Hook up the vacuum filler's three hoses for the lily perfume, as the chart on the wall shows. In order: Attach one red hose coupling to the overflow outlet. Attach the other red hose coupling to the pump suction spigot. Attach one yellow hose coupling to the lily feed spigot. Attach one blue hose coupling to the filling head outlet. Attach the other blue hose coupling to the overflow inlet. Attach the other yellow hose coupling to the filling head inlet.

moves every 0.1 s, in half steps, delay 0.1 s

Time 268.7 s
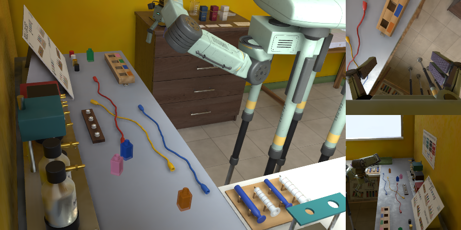C532 R495623593485599498559511580120e516585508

hold
B502500505
B508498518
B515497535
B521496550
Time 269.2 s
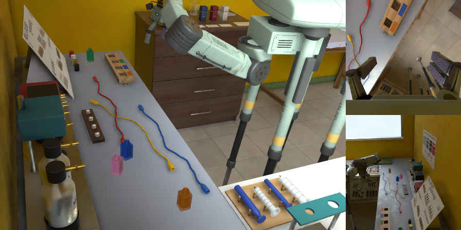C532 R491622586484599497555511583120e515585502

B526495561
B527495563
B526496561
B523496553
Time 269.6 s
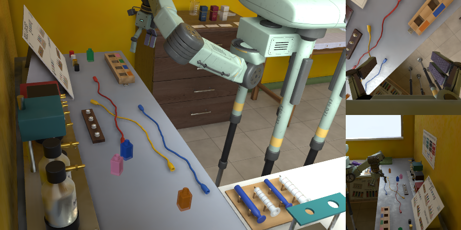C532 R475623555486599495537510592120e516585479

B517497539
B509498521
hold
hold
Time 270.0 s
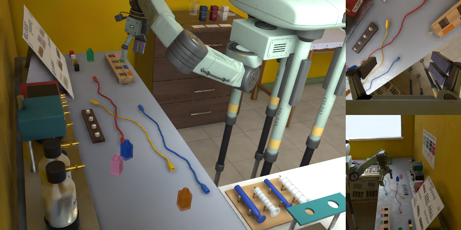C532 R471623545486599494532510594120e517586470

hold
hold
hold
R493498497500494511491
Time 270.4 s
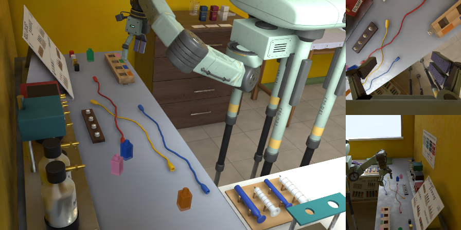C532 R472623546486599494532511594120e517585470

R485496495499488522479
R481494494500484529500
R479494493501482533474
R477494492502480534500e506510487
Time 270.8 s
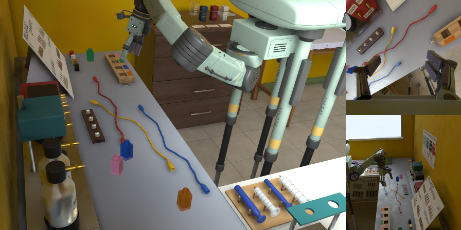C532 R468622544468594491519516597096e521583468

R477492492502482534479e497522488
R476492494504482535500e505512489
R479492493504482535482
R479492493504484535500
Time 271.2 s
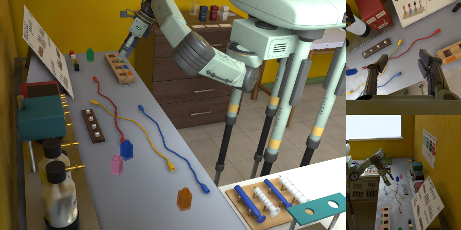C532 R463620543447584487501516599072e522585466

R477494492505486533479e505510489
R477494492507486534500e500516489
R479492493509486535483e504510491
R481492494509488535500
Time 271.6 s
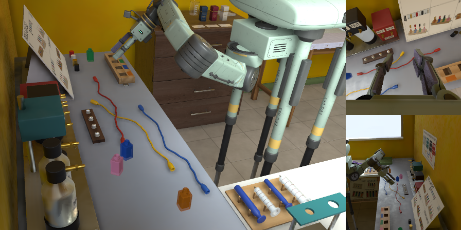C532 R458618541429569484487510599048e524586464

R481492494510488533486
R483494495508492527500e492522492
R486496496506494520500e481538494
R494498499504498511500e486528498
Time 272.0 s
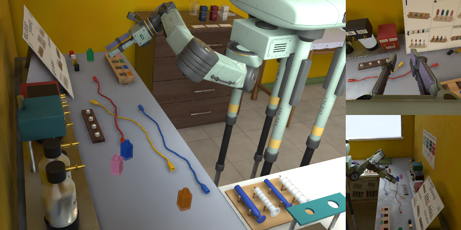C532 R455617540418555483480501598034e522591462

hold
hold
hold
hold
R507504479512492497500
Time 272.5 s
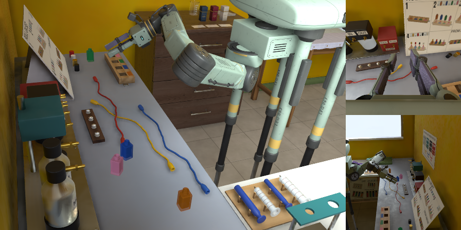C532 R454617540417553483479500598034e522592462

R515506456527486494500
R524510432542478490500
R530514417552468486500
R534522408556460483500
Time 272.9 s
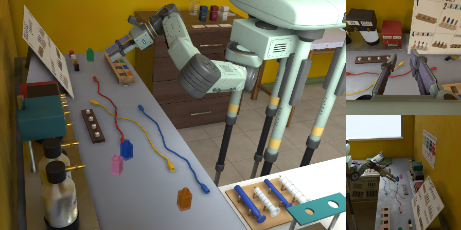C532 R458618529422561486467479592034e531604452

R537528407551456483500e584544448
R539534408547448484500e585526457
R541540409543442482500e584508469
R537552411535438480500e576496477
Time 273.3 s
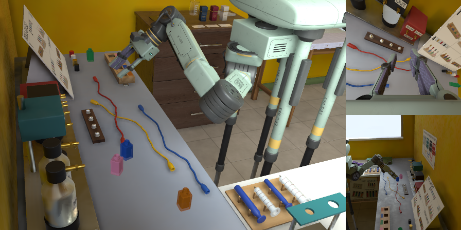C532 R467625510435574487436455562034e548611443

R536560413528436482500e566490485
R530566417519436478500e551468494
R525572419511438474500e532460501
R519570427504446476500e517448510
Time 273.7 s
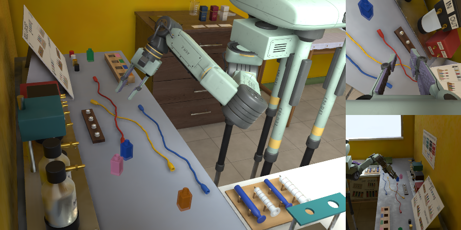C532 R474640490459588474409461512034e560606441

R513562440499456478500e500456511
R507548455497466481500e485476509
R503536469498476486500
R501522483497488492500
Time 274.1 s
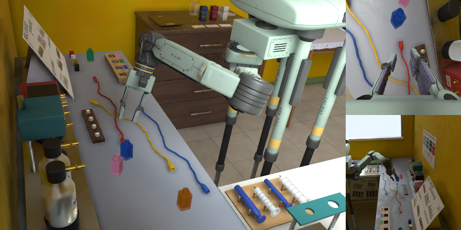C532 R476651480478592466404473488034e558601443

R500508496
R500504500
hold
hold
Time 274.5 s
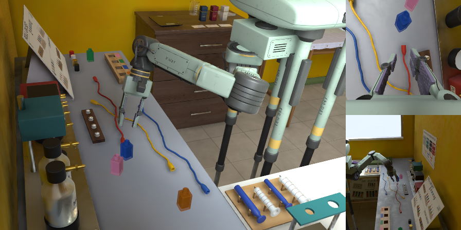C532 R476653479481592464404475486034e557600443

hold
R492516492511498490497
R486534483522496479494
R482546477529494474500
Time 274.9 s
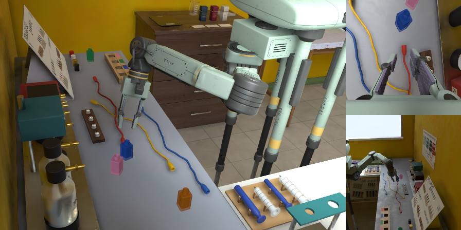C532 R474657476491596474403486482028e555603443

R484546477529494474500e476524500
R489544484520496480500e483500503
R494536493509498491472e492494503
R499522497e498504499
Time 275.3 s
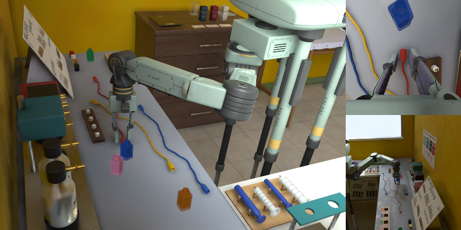C532 R472665474503599486402500478024e552606443

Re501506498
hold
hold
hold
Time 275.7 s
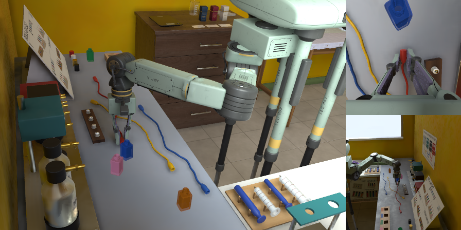C532 R472665473502599487403499478015e552606443

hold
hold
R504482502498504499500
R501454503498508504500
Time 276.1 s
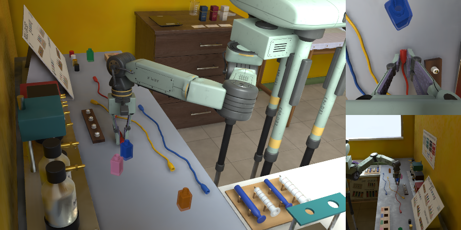C532 R472663474502599486402499480015e552606443

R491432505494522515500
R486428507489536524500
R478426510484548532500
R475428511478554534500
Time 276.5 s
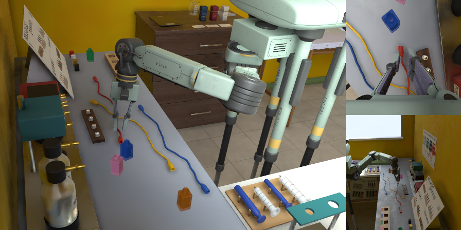C532 R469649475483597481401483503014e558600443

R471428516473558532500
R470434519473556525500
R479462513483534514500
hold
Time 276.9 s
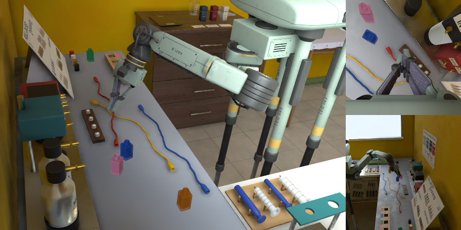C532 R464637478458587475414470541000e563598443

hold
R507512499503488497510
R515526496504474495519
R522540495507460494500
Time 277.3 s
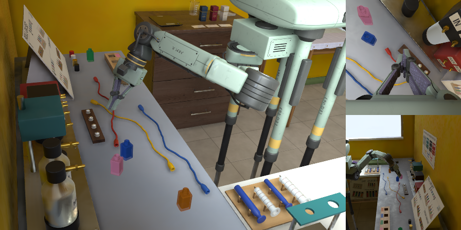C532 R465639478461588473410471533001e562597443

R526548492507452494528
R526546492505454493500
R525542493504456495517
R519532496502464496500
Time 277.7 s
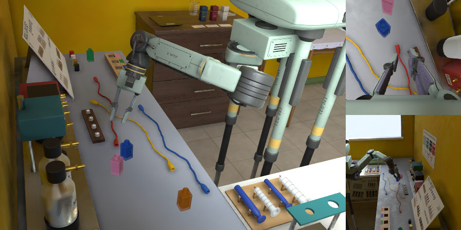C532 R470649476475591467404474501034e559596444

R512524497502474496500
R505514498501488498500
R503508499
R500504500
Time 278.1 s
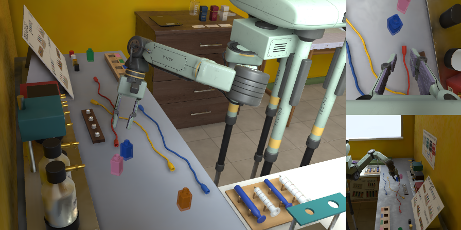C532 R472652476480591464404475489034e557596444

hold
R500502500
hold
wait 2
R492514492511500490496
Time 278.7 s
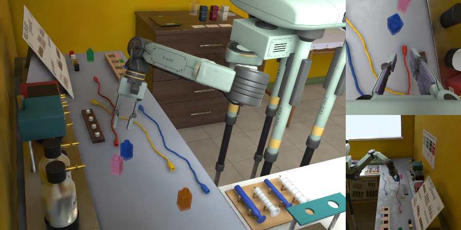C532 R472653476480591464404475489034e557596444

R485530485522498479490
R479542478528498471500
R481544478528498471500
R487542485520498480500
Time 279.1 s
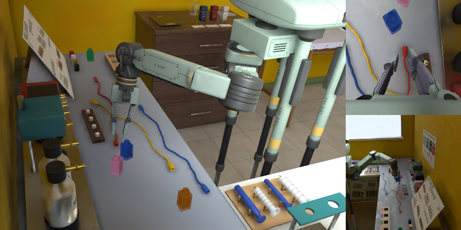C532 R469659472496598479401493486024e551603444

R494538493509500491476
R498522499
R500506500500500500500
hold
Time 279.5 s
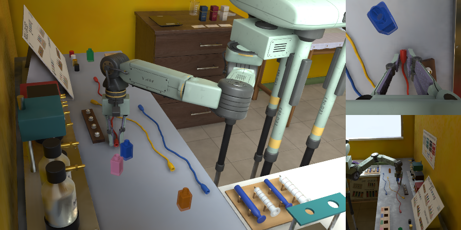C532 R467665471502599486401500485015e549606444

hold
hold
hold
hold
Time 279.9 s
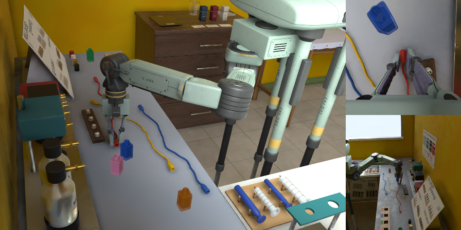C532 R467665471502599486401500485014e549606444

R500478500499502502500
R497452503498506505500
R488434508495518517500
R479432513489530530500
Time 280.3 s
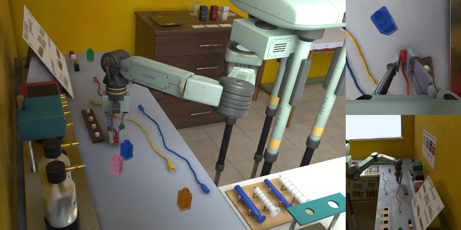C532 R467659471499599485401497489014e551602444

R472432518484540537500e537486495
R468430523478548539500e536494494
R462434527475554531500
R458438531473558521500
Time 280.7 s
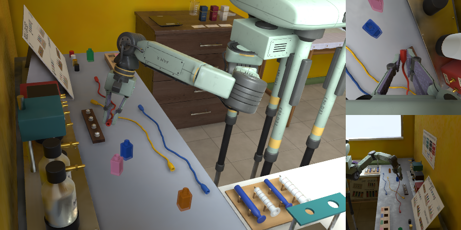C532 R461644475468592477406472521014e557600443

R454446534474562508500
R451452537475566498500
R448464538478564486500
R447474536482560477500
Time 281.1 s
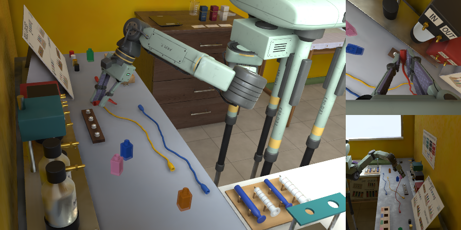C532 R451633483454587480428477565014e550596446

R448492529491554465500
R452508520499544458500
R457516514503534460500
R465516509505524465500
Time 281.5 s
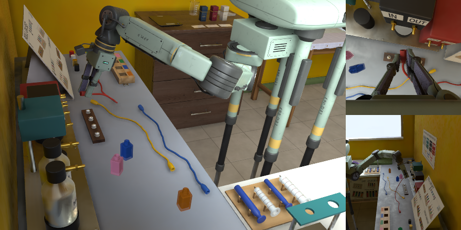C532 R440632488473596490453496588014e532594454

R471512502503516477500
R471508496503510488500
R476504494502504496500
R485502495
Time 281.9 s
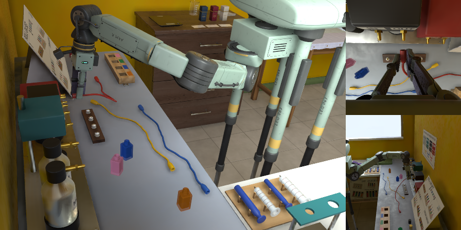C532 R433634488487599495463500593014e523596460

R493500497
R496500498
R498500499
R498500499
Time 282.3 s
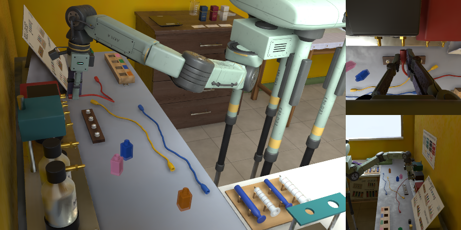C532 R432635488487599495463500593014e522596460

hold
R500500500499500497500
hold
R500500500500500500500
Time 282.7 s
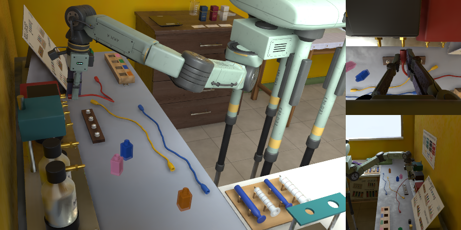C532 R432635488488599495463500593014e521596461

hold
hold
R498500499501502498500
R495500498501506498500
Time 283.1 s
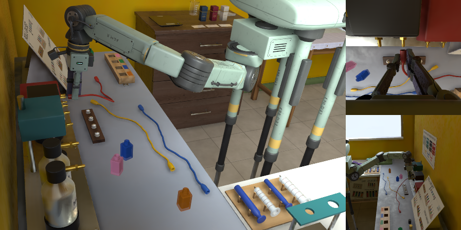C532 R432635487487599495463500593014e522596460

R493500497
R493500497
R491500496
R489500495
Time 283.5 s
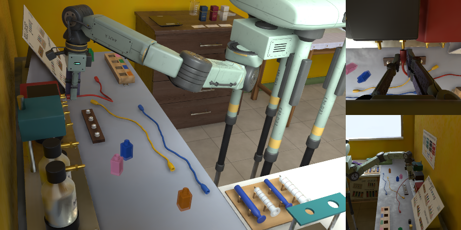C532 R430635487488599495465500594014e520596461

R487500494
R486500496
R483502495
R479502493
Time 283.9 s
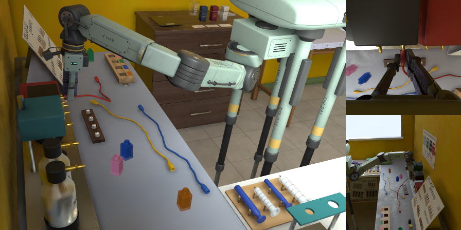C532 R428634486488599495465500594014e518596463

R481502494
R482502492
R482502492
R489502495
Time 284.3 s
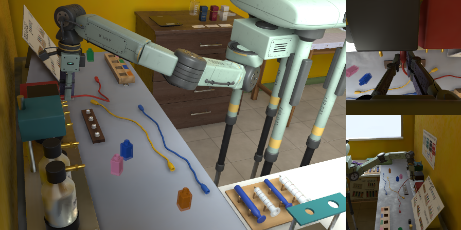C532 R426634485490599496465500594014e517596464

R495502498
R500502500
R504502502
R505502502
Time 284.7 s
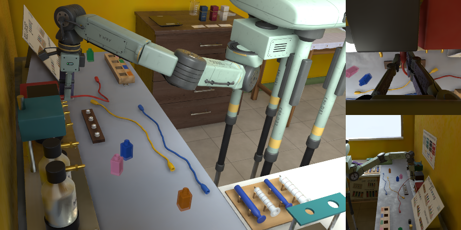C532 R426634485488599495465500594014e518596463

hold
hold
R504500502501500498516
hold
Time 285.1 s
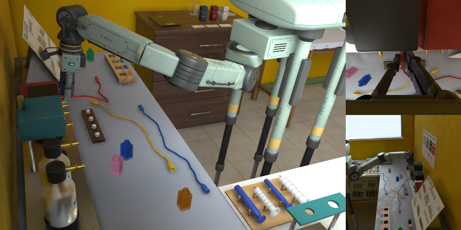C532 R426635485487599495465500594014e518596463

hold
hold
hold
hold
